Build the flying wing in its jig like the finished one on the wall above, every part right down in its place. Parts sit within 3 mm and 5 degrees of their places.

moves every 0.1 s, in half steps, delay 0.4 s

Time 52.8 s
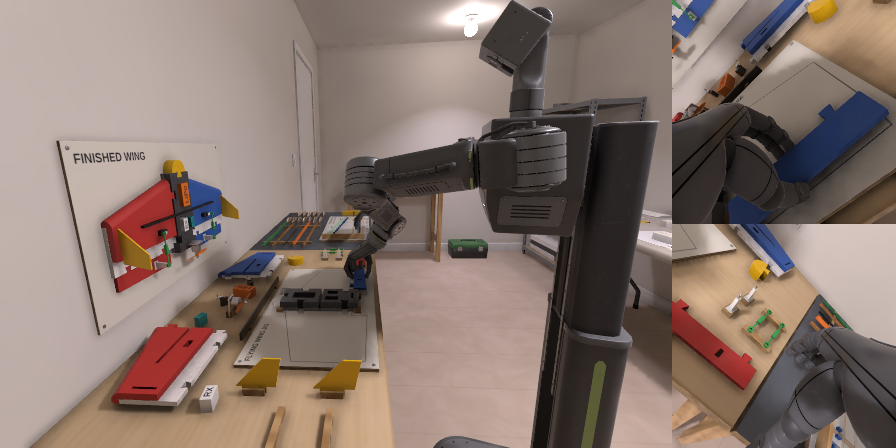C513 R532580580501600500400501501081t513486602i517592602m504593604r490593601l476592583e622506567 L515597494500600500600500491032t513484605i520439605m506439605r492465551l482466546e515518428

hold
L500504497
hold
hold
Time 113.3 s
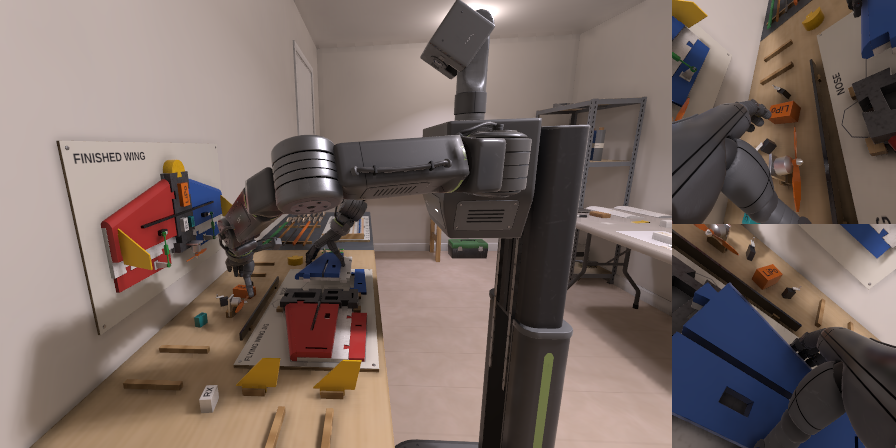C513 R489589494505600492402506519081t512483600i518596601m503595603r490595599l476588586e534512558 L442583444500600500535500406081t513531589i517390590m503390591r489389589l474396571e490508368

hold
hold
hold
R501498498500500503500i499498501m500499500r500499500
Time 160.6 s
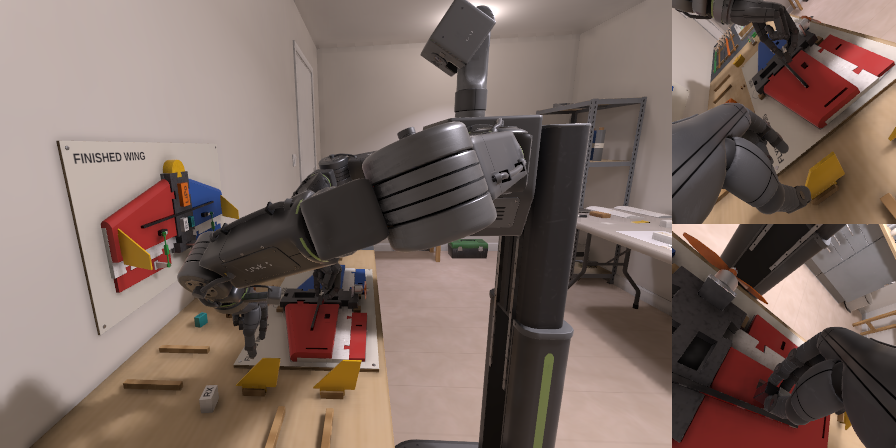C513 R490585435477597489593518467009t513527605i520547606m505549605r492535550l482534545e499517512 L463579377501600500492500400025t513487604i513435606m505464562r491466555l482467550e520508323

hold
R503500502
hold
hold
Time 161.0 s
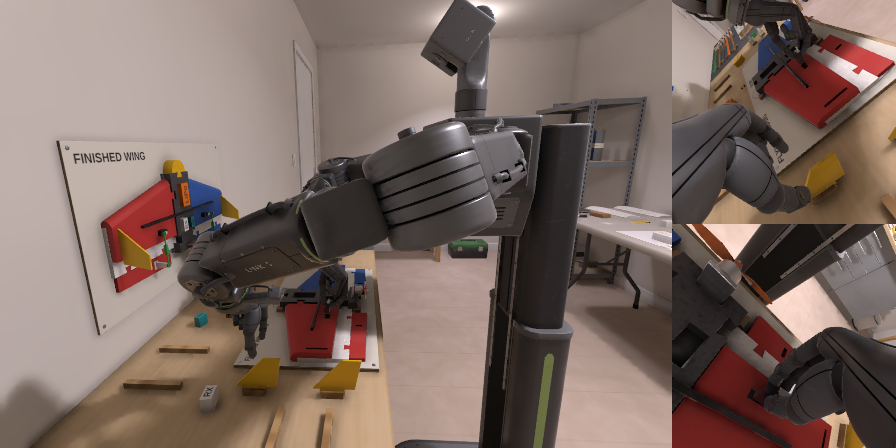C513 R493589432478596485596519478009t513527605i520547606m505549605r492535550l482534545e499520508 L463579377501600500492500400025t513487604i513435606m505464562r491466555l482467550e520508323

R502500501502498501500
R500502500503496500500
R501502498504494501500
R501502498
R503502500503496500500
R502504501
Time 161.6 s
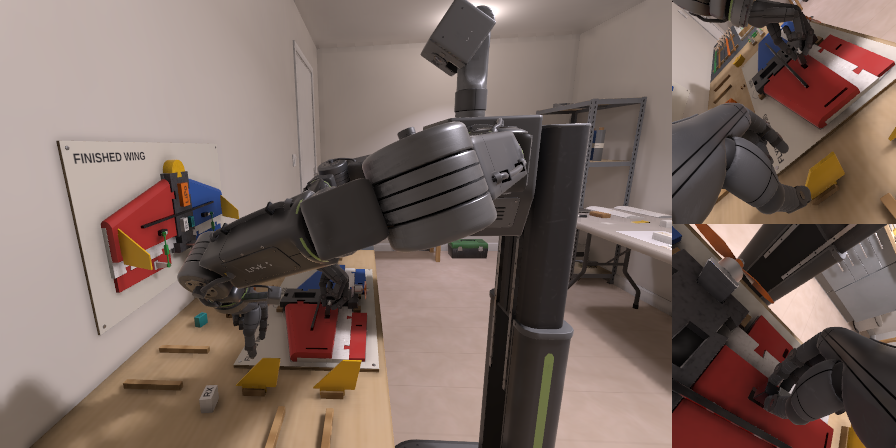C513 R494589432478596485596519479009t513527605i520547606m505549605r492535550l482534545e499520508 L463579377501600500492500400025t513487604i513435606m505464562r491466555l482467550e520508323

R502506501
R502508501
R505506504e500496500
R505504506501500498500
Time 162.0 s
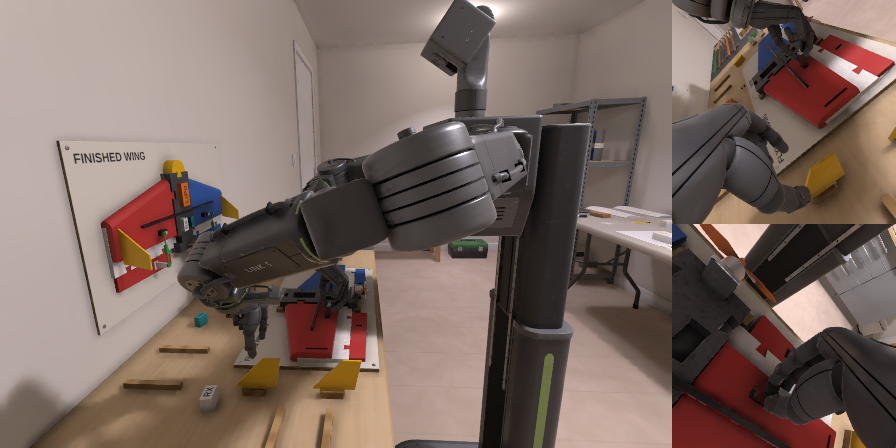C513 R493590431478597487596519482009t513527605i520547606m505549605r492535550l482534545e499520506 L463579377501600500492500400025t513487604i513435606m505464562r491466555l482467550e520508323

R500500503508500489500
R496500499516500475500e493502452
R492502494522500464500e492496431
R490504493522500461500e491492418
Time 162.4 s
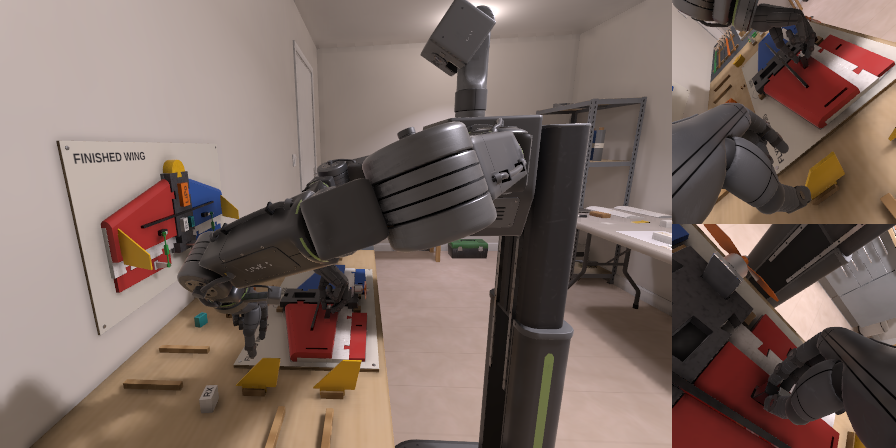C513 R493591431479597487597519482009t513527605i520547606m505549605r492535550l482534545e499521505 L463579377501600500492500400025t513487604i513435606m505464562r491466555l482467550e520508323

R492504494516502472500e493490432
R495506496e496492455
R500508500e498494473
R502510501e499496484
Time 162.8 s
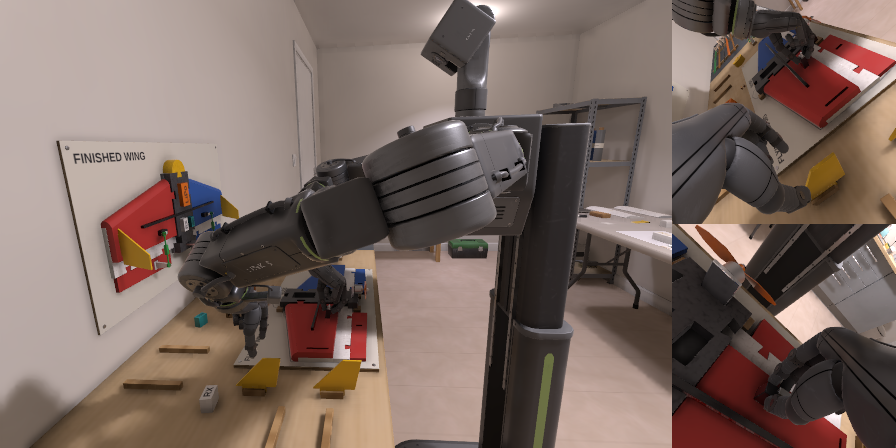C513 R493592431490599494598509484009t513527605i520547606m505549605r492535550l482534545e498520500 L463579377501600500492500400025t513487604i513435606m505464562r491466555l482467550e520508324

Re500498493
R502504501
hold
hold
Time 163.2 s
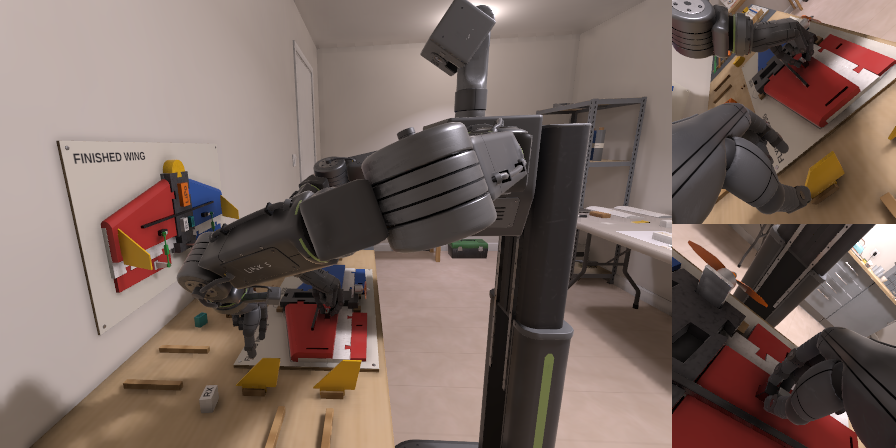C513 R492593431502600501599498483009t513527605i520547606m505549605r492535550l482534545e497519491 L463579377501600500492500400025t513487604i513435606m505464562r491466555l482467550e520508323

hold
R503500502t501503499i500497499m500499500
Rt500501500i500499500m500500501
R503502502t500499500i500501500m500501500
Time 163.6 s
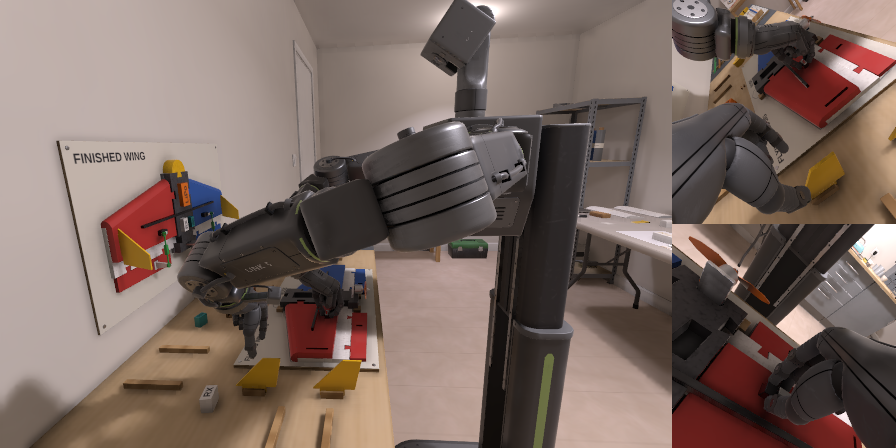C513 R492594431502600501599498483009t513527605i520547606m505549605r492535550l482534545e497518490 L463579377501600500492500400025t513487604i513435606m505464562r491466555l482467550e520508323

Rt500498500i500502500m500502500
Rt500498500i500503500m500503500
Rt500497500i500503500m500504500
Rt500494500i499508500m500505500r500500502l500500501
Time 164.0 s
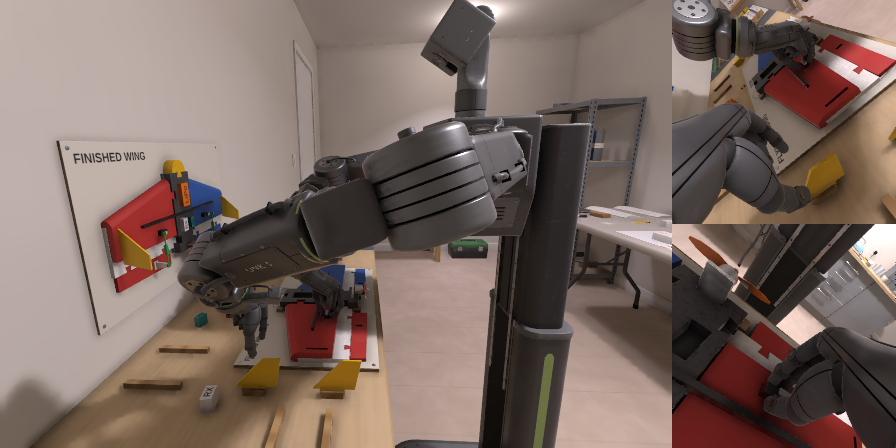C513 R492594431502600501599498483009t513526605i520547606m505549606r492535550l482534545e497518490 L463579377501600500492500400025t513487604i513435606m505464562r491466555l482467550e520508323

Rm500504499l501499502
Rt500494499i500505499l501498503
Rr500500502
R502490501l500499502 L503502502t500495500i500506500
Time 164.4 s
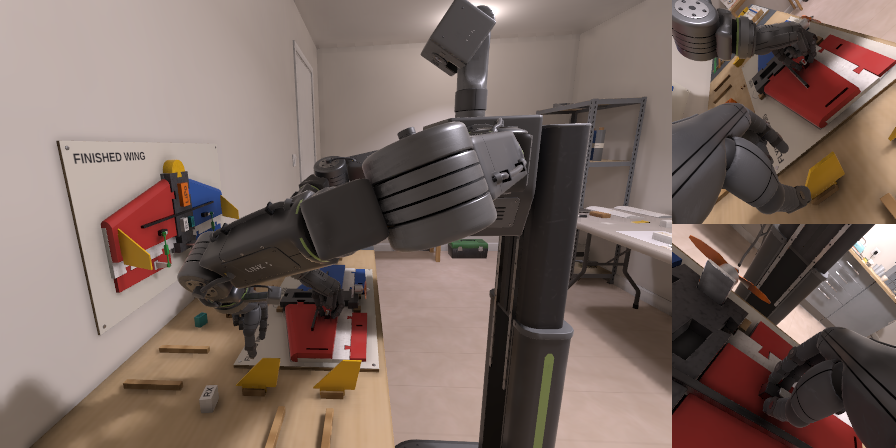C513 R492594431502600501599498483014t513525605i520550606m505552606r492535550l482534545e497518490 L463579377501600500492500400025t513487604i513435606m505464562r491466555l482467550e520508323

R502474501t500501500r500500502 L503508502
R502452504t500503500 L503514502499498502500t500495500
R502428507t500504500r500500502l500500501e496454519 L503518502t500498500i500504499
R502414524500506500500e496446539 L503514502t500493499i501508498m500500499r500500499
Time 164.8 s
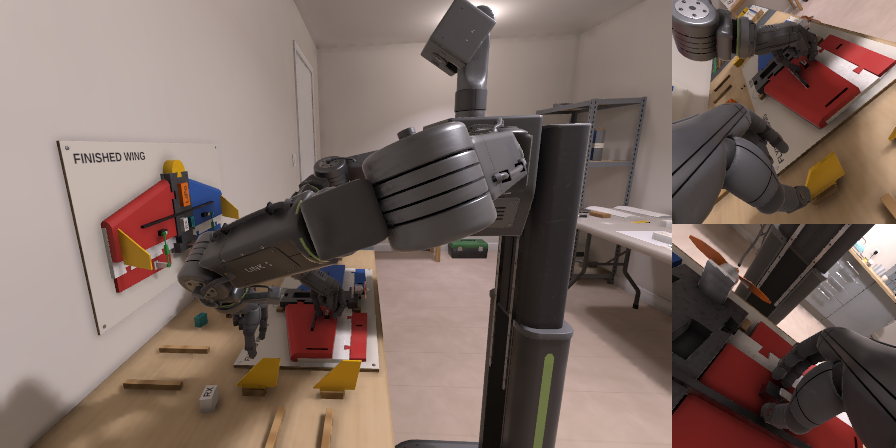C513 R492594431502600501599498483024t513519604i520556605m505556605r492534552l482532548e497519490 L463579377501600500492500400025t513487604i513435606m505464562r491466555l482467550e520508323

R499416552500516500500l500501501e502442571 L503508502t499500500i500501500m500500501r501500500
R498430583498528499500i500499500e509448602 Lt499499500i499498500r501500500
R497452610498538499500e522460624 Li499496501m500500501r500500501
R497474628498544499500r500499500e535474636 Lr499500500
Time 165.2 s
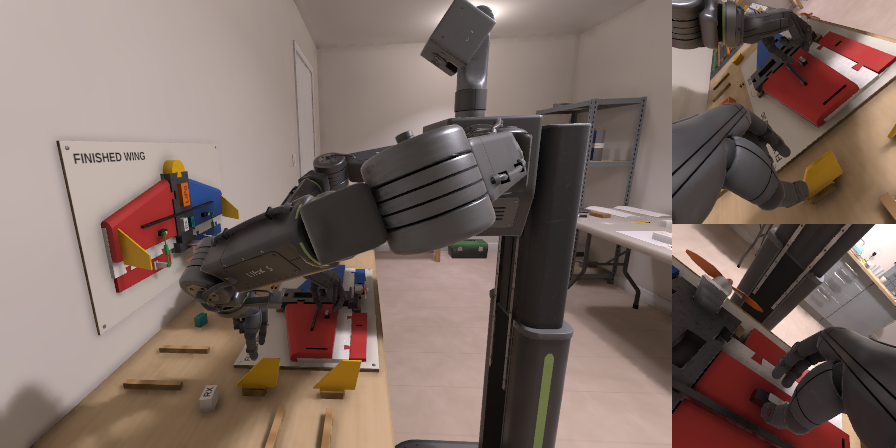C513 R492588431502600501599498483023t513521604i520557605m505556605r492534554l482532549e496515492 L463581377500600500493500400017t513482604i513441606m505464562r491466555l482467550e520508324

R496492635501548498500e546484635 L502498501
R495500636501548498500e559486632
R496504639501548498500e568494626
R496506639500548500500e575494616
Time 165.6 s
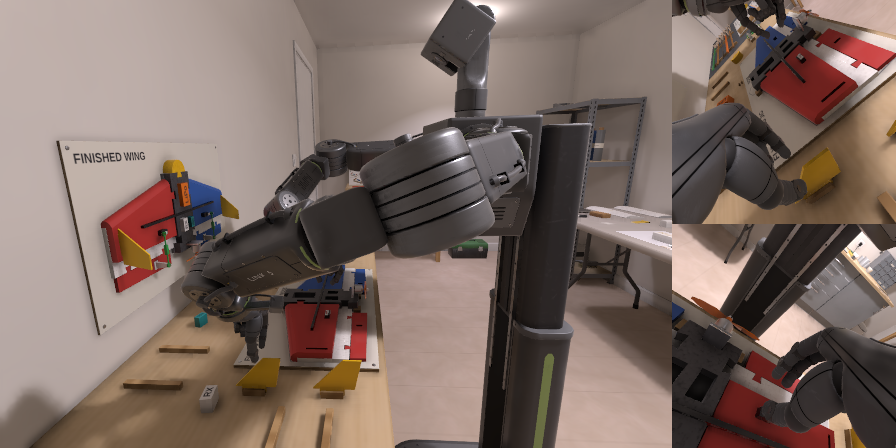C513 R491576442502600500595499470021t513522604i520556605m505556605r492534555l482533550e497505507 L463582377500600500493500400015t512480604i513442605m505464563r492466555l482467550e520509324

R496506639502548501500
R496506639502550501500
R496504639502550501500
R496506639500548500500e591502578
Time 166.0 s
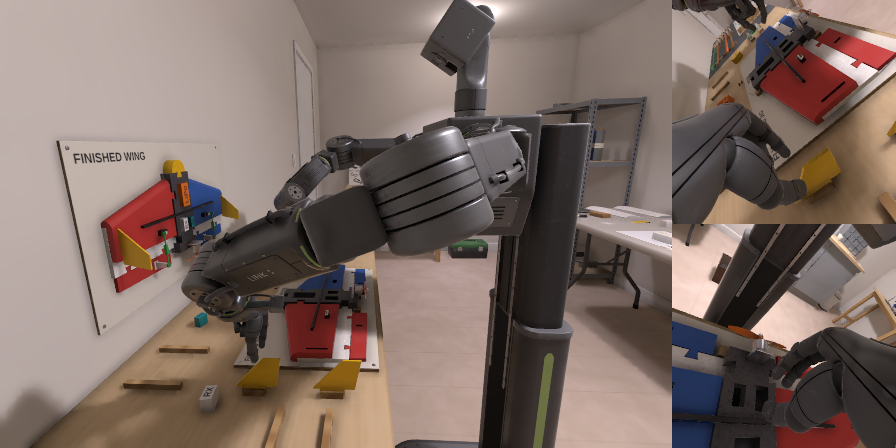C513 R490575464502600500584498445021t513522604i520556605m505556605r492533555l482533550e506503530 L463583377500600500493500400015t512480604i513441606m505464563r491466555l482467550e520509324

R496506639501548498500e588500566
R496506639501548498500e584500555
R496506639503548500500
R496506639502548501500
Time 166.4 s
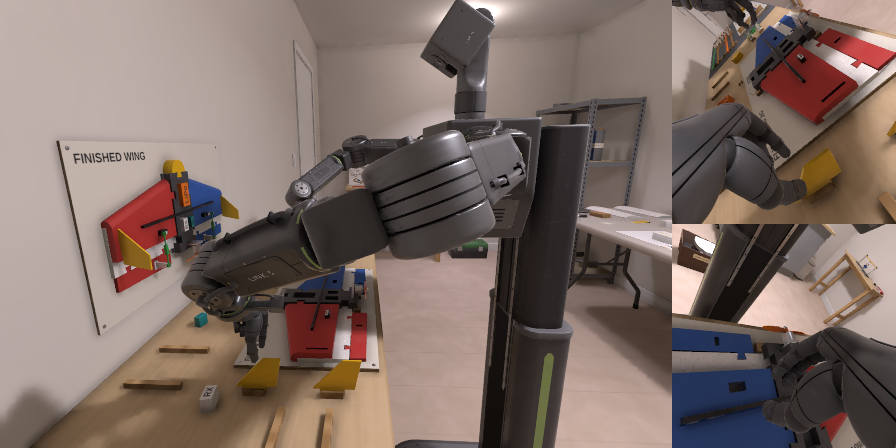C513 R489576487501600499565499424021t513522604i520556605m505556605r492533555l482533550e521503548 L463582377500600500493500400015t512480604i513441606m505464563r491466555l482467550e520510324

R496506639502548501500
R494506638502550501500e556508525
R494504638503550500500
R495504634503548500500
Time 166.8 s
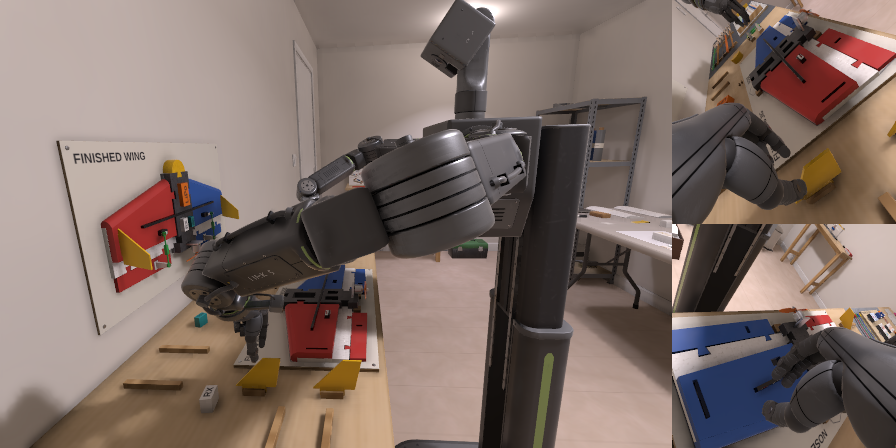C513 R487577510501600499541498409021t513522604i520556605m505556605r492533555l482533550e536503559 L463582377500600500493500400015t512480604i513441606m505464563r491466555l482467550e520509324

R496506622503542500500
R496504602502536501500
R497502578502528501500
R498500549502518501500
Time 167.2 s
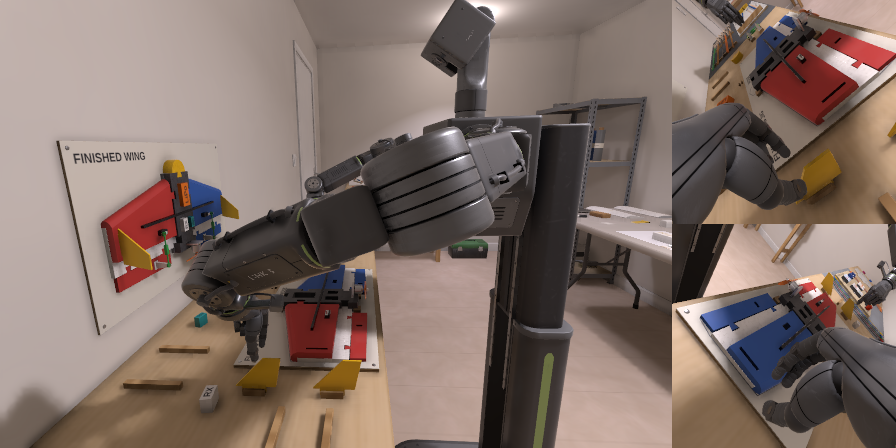C513 R486578533501600499514498401021t513522604i520556605m505556605r492533555l482533550e547505564 L463582377500600500493500400015t512480604i513441606m505464563r491466555l482467550e520509324

R501500526
hold
hold
R501498498
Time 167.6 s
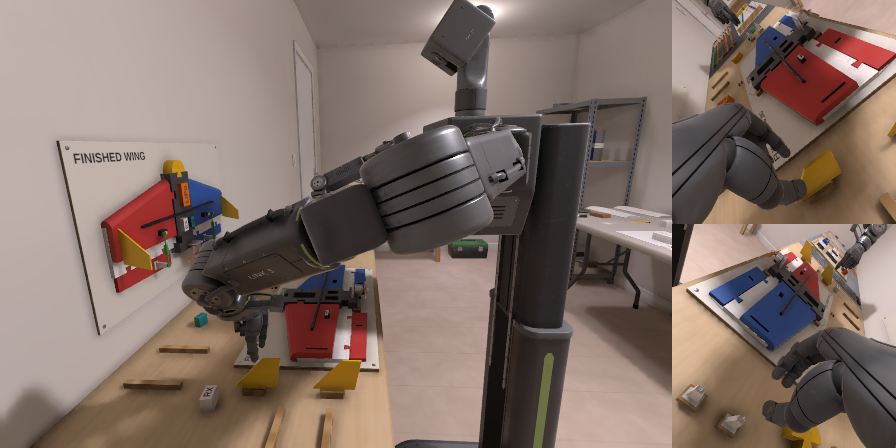C513 R485579552501600499492499400021t513522604i520556605m505556605r492533555l482533550e551507565 L463582378500600500493500400015t512480604i513441606m505464563r491466555l482467550e519509324

hold
hold
hold
hold
R501498496 L502500497
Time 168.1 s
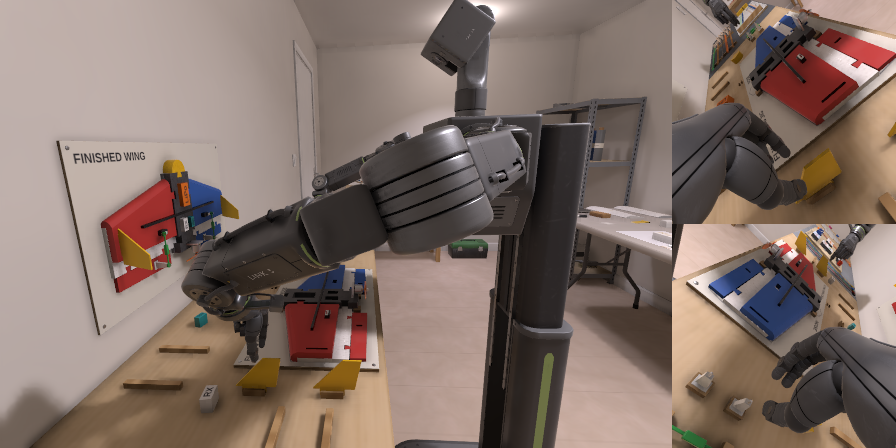C513 R485579555501600499488499401021t513522604i520556605m505556605r492533555l482533550e551507565 L463582378500600500493500400015t512480604i513441606m505464563r491466555l482467550e519509324

hold
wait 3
L501510498500502500500t500495500i500506500
L500522497
L500532497t500495500i500506500
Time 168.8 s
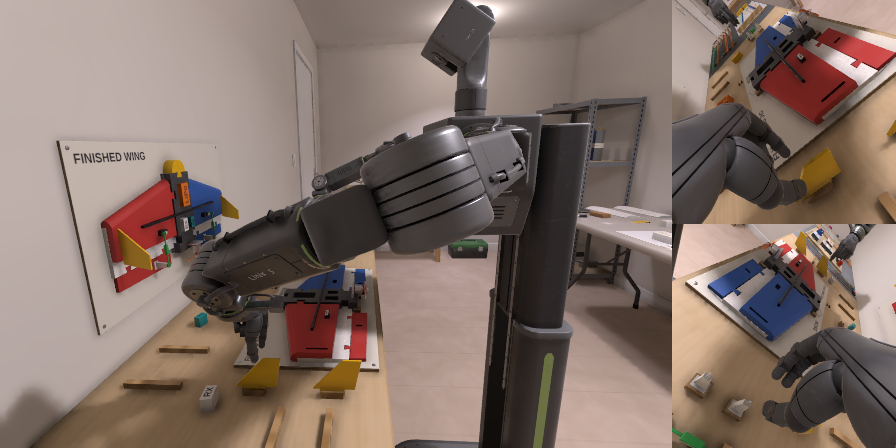C513 R485579555501600499488500401021t513522604i520556605m505556605r492533555l482533550e551507565 L463582377500600500493500400015t512480604i513441606m505464563r491466555l482467550e520509324

L500536497500502500500t500496500i501507500
L501536498t500496500i501506500
L503532500t500496500i501507500
L503522500t500496500i501507499
Lt500496500i501506499
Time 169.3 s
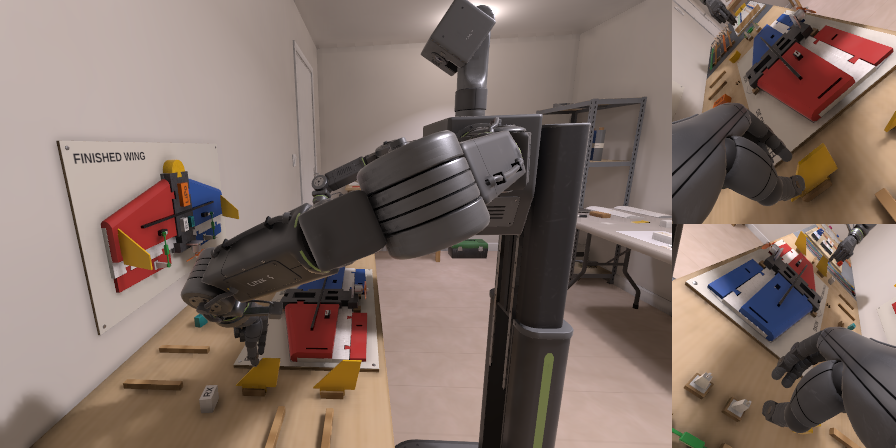C513 R485579555501600499488500401021t513522604i520556605m505556605r492533555l482533550e551507565 L463585377500600500492500400008t512476604i513447606m505464563r491466555l482467550e519510325

Lt500496500
Lt500499500i500501500
Lt501495498i501505498m500500498r500500499l500500499
Lt501494498i501506498m500500497r500500497l500500498
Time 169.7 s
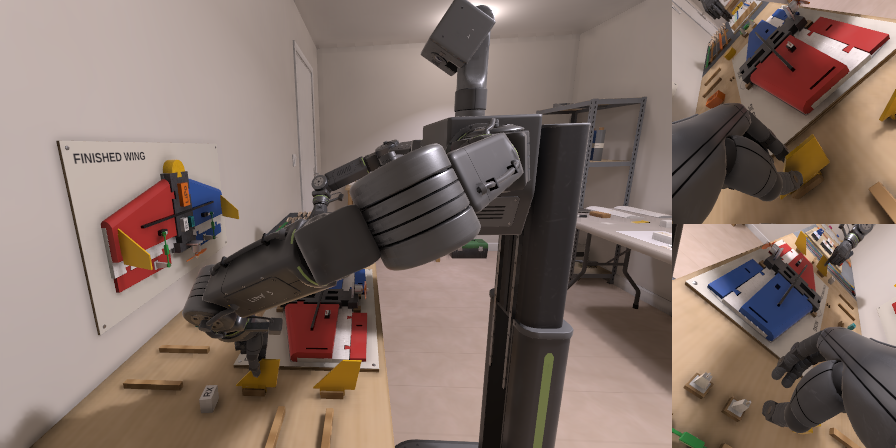C513 R485579555501600499488500401021t513522604i520556605m505556605r492533555l482533550e551507565 L463591377500600500491500400000t513471604i514454606m505464563r491466555l482467550e517513326

Lt501493498i501507498
Lm500500497l501500498
L501490498m500500497r500500498l501500498
L501474498t500494498r500500498
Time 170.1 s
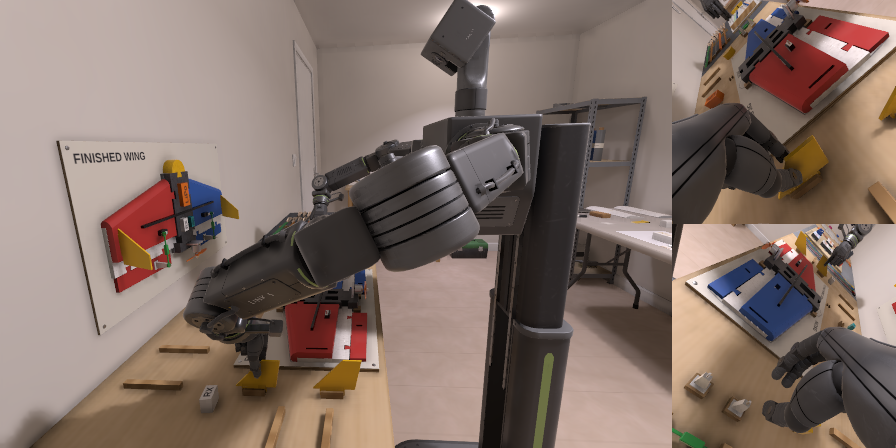C513 R485579555501600499488500401021t513522604i520556605m505556605r492533555l482533550e551507565 L463591377500600500491500400000t513470605i514456606m505464562r491466555l482467550e517513326

L506452502m500500498
L514430508
L532424521500496503500t501493498m500499498r500499499l500499499
L556436539501494506500
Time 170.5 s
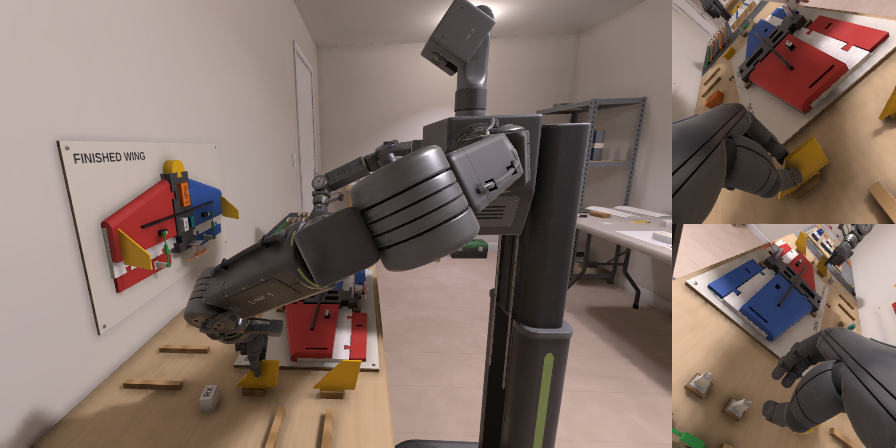C513 R485579555501600499488500401021t513522604i520556605m505556605r492533555l482533550e551507565 L463591377500600500491500400000t513470605i514457605m505464558r491466552l482467547e517513326

L575458554501492506500
L586478562500492507500e535484476
L585492564500492507500e526488485
L580500560501494506500
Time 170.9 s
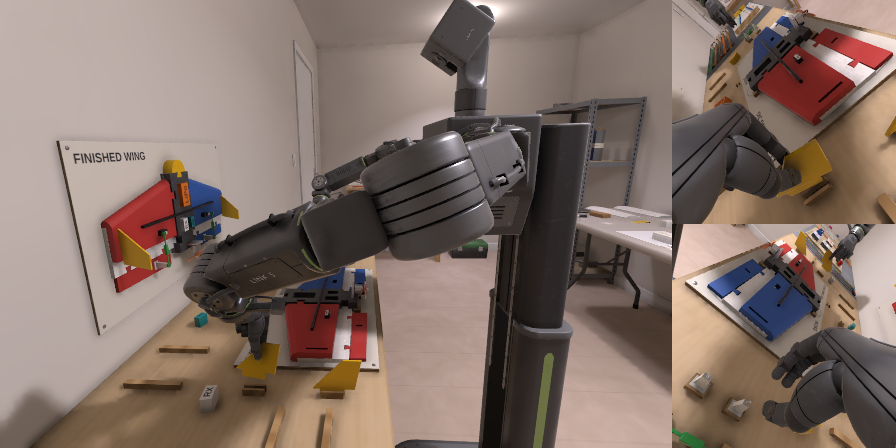C513 R485579555501600499488500401021t513522604i520556605m505556605r492533555l482533550e551507565 L465582378500600500492500400000t512470604i514457605m505463556r492466551l482467546e520509323

L574508555501494506500
L570516550501494506500
L559524542
L541528528500496503500
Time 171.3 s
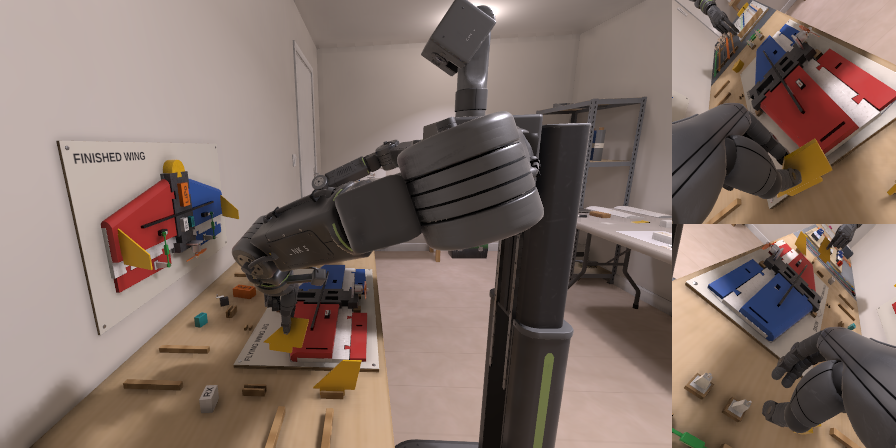C513 R485579555501600499488499401021t513522604i520556605m505556605r492533555l482533550e551507565 L477577388495600499497498400000t512470604i514457605m505463555r492466550l482466545e527506319

L524526515
hold
L504508501
hold
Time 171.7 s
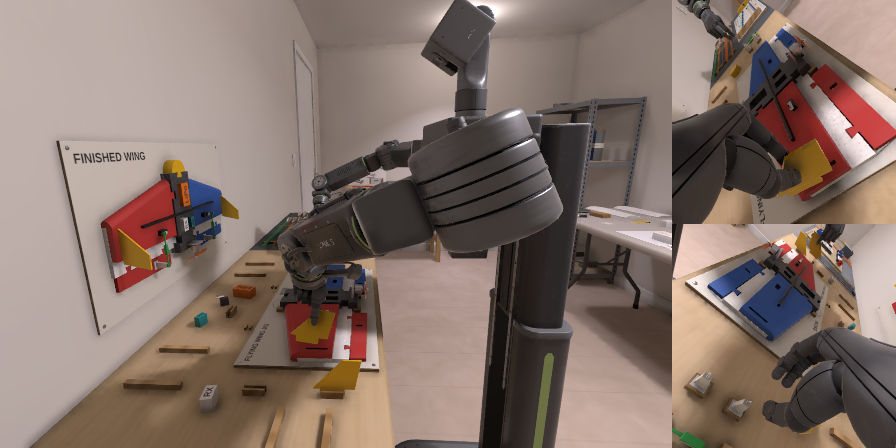C513 R485579555501600499488500401021t513522604i520556605m505556605r492533555l482533550e551507565 L488579396492600498500498400000t512470604i514457605m505463555r492466550l482466545e529507318

hold
hold
L500500500503498500500
L500502500506496499500
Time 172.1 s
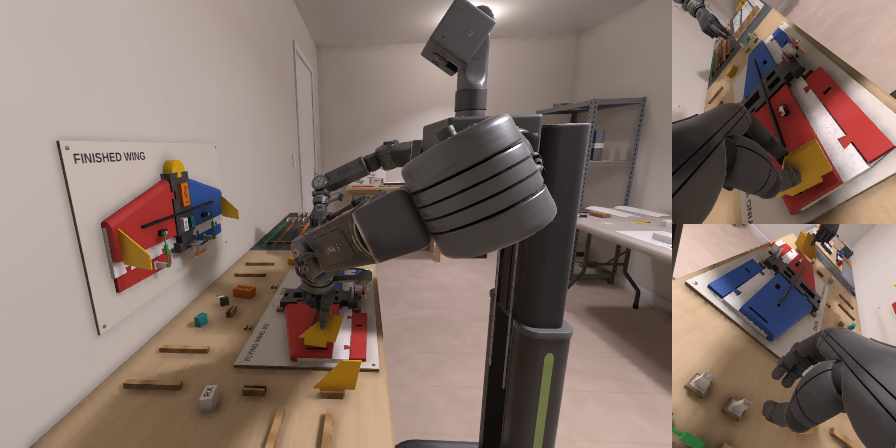C513 R485579555501600499488500401021t513522604i520556605m505556605r492533555l482533550e551507565 L491582398492600498501498400000t512470604i514457605m505463555r492466550l482466545e528508318

L500502500507494498500
L501502498507494498500t503493498r500499499
L503502500508494496500
L502504501507494498500
L502506501
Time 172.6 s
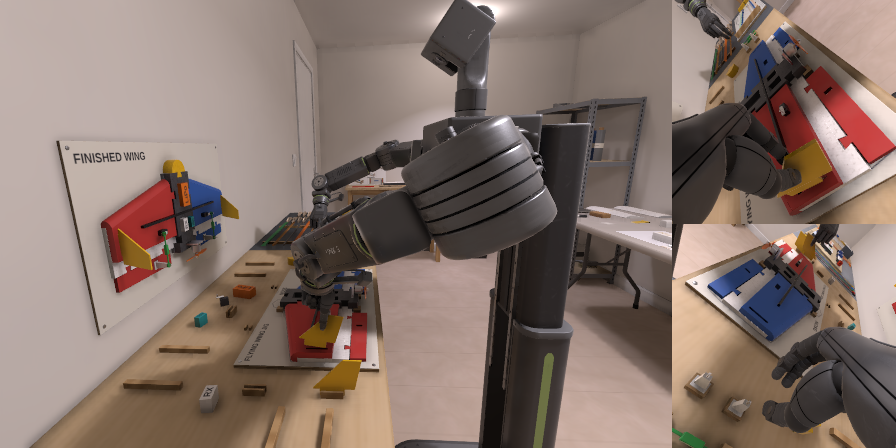C513 R485579555501600499488499401021t513522604i520556605m505556605r492533555l482533550e551507565 L491583399492600499502499400000t512470604i514457605m505463555r492466550l482466545e528508318

L501508498503498500500
L501508498
hold
L506502499
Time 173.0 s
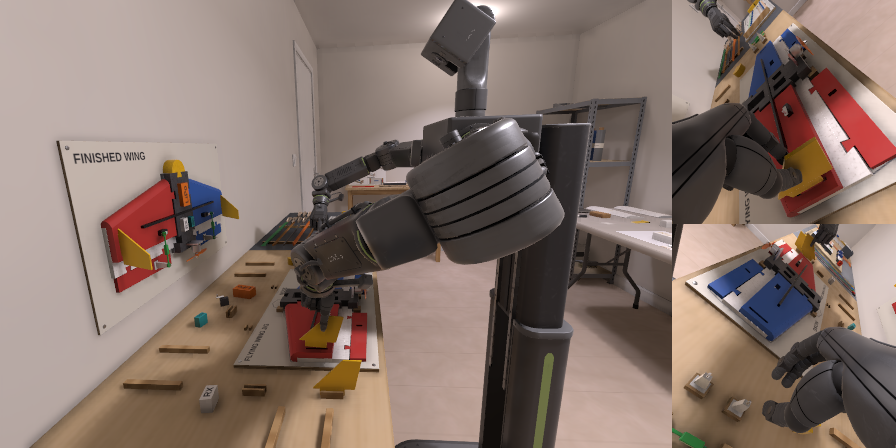C513 R485579555501600499488500401021t513522604i520556605m505556605r492533555l482533550e551507565 L491583399494600503506503400000t513470604i514457605m505463555r492465550l482466545e529509318

hold
L504502498499500494500
L498502499500500490500
L494504501500500487500
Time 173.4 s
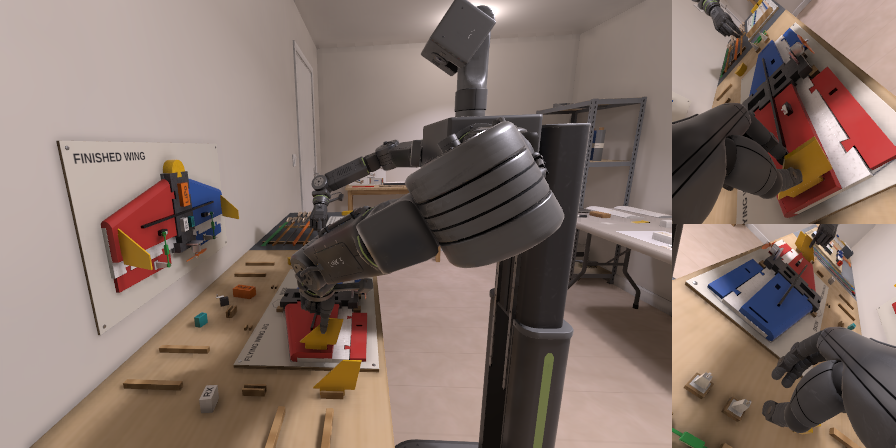C513 R485579555501600499488500401021t513522604i520556605m505556605r492533555l482533550e551507565 L491584399494600504507505400000t513470604i514457605m505463555r492465550l482466545e529509318

L493504500500500487500
L496508499
L498512499
hold
